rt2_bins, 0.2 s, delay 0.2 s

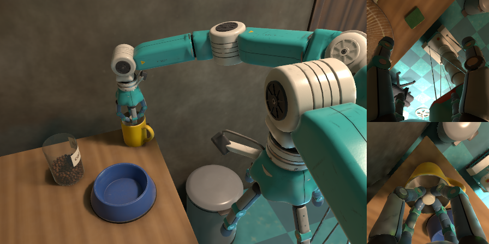R 446 -658 100, -1 -2 -100, -1 100 -2, 16, tips 0 -14 123, 15 0 122, 0 16 123, -15 0 123. L 353 -34 403, 0 0 -100, 0 -100 0, 126, tips 0 73 123, 73 0 123, 0 -73 123, -73 0 123. Camera 566 199 839, -24 -71 -67, -95 33 -1

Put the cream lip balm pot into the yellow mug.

0 128 128 128 128 128 128 212 128 124 129 132 128 129 128 133 129 124 128 129 128 128 128 128 128 128 0 128 128 128 128 128 128 128 128 128 128 128 128
